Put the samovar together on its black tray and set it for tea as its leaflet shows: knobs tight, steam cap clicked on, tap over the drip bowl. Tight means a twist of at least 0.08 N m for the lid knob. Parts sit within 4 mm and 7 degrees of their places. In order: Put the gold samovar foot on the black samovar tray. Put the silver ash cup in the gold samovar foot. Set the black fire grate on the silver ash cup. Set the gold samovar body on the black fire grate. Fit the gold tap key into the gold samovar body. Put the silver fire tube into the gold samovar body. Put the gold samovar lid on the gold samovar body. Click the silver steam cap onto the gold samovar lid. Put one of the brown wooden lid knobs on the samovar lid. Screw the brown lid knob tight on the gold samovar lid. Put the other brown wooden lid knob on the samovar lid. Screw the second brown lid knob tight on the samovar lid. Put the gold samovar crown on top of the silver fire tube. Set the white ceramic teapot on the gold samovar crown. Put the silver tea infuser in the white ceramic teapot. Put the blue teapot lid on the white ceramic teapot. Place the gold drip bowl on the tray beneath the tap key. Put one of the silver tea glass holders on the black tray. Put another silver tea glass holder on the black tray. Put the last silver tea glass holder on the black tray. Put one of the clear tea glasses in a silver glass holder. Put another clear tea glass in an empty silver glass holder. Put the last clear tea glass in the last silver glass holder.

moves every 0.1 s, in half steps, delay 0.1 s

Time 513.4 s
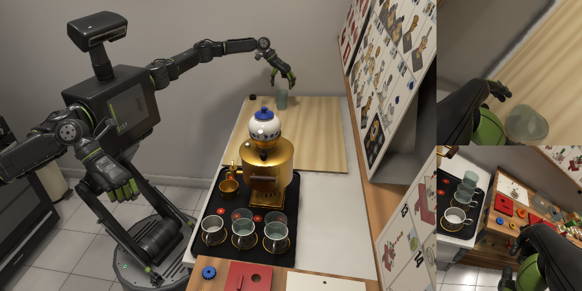C534 R421640406500600499583500444008t517531606i518564608m507543574r490541566l478539560e329613398 L560669623500600500413500549081t515501624i524406625m507405625r490460566l479461560e466617627

L498498495
hold
hold
L497522501501500498500
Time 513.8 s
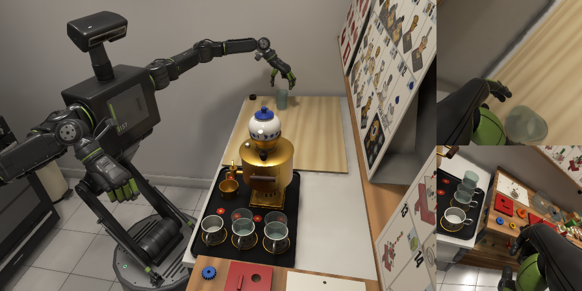C534 R421640406500600499583500444008t517531606i518564608m507543574r490541566l478539560e329613398 L560669622500600500413500549081t515501624i524406625m507405625r490460566l479461560e466617627

L495544502
L495548502
L498536499
L499518497
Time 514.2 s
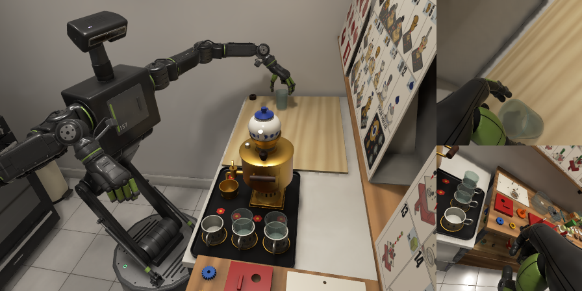C534 R421640406500600499583500444008t517531606i518564608m507543574r490541566l478539560e329613398 L559678623500600500413500549081t515501624i524406625m507405625r490460566l479461560e466618627

L498504499
hold
Lt500495500i500505500m500505500
hold
Lt500495500i500505500m500505500
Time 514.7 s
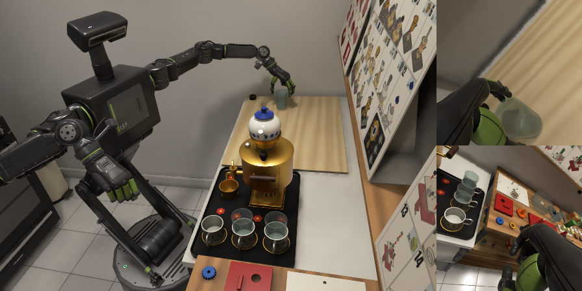C534 R421640406500600500583500444008t517531606i518564608m507543574r490541566l478539560e329613398 L559679623500600500413500549076t515499624i524408625m506408625r490460566l479461560e467618627

Lt500495500i500505500m500505500
Lt500495500i500505500m500505500
Lt500495500i500505500m500505500
Lt500495500i500505500m500505500
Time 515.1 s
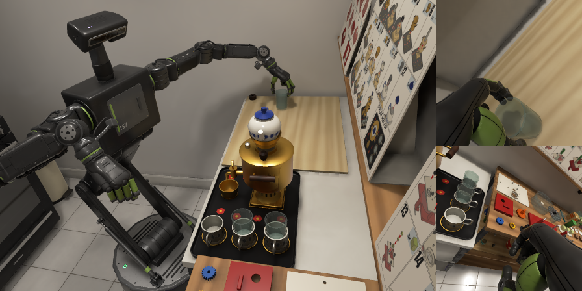C534 R421640406500600499583500444008t517531606i518564608m507543574r490541566l478539560e329613398 L559679623500600500413500549064t515493624i524414625m506414625r490460566l479461560e467618627

Lt500495500i500505500m500505500
Lt500498500i500501500m500501500
Lt501492500i499503500m500502500r500500499l500500499
Lt501486499i499506500m500505499r500500497l501500497
Lt501485499i499507500m500506499
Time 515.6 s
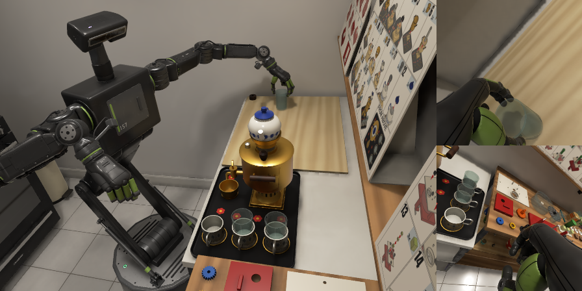C534 R421640406500600499583500444008t517531606i518564608m507543574r490541566l478539560e329613398 L559679623500600500413500549059t515490624i524416625m506416625r490460565l478461559e467618627

Lt501485499i499509500m500508499r500500497l501499497
Lr500500497l501499497
Lt500485499r500500497
Lr500500497l500500498
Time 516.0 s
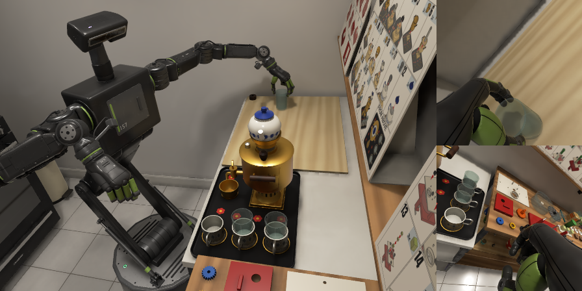C534 R421640406500600500583500444008t517531606i518564608m507543574r490541566l478539560e329613398 L559679623500600500413500549058t515490624i524417626m506417625r490460561l479460555e467618627

hold
L499494497r500499497l500500498
L499476497
L499452497500502500500
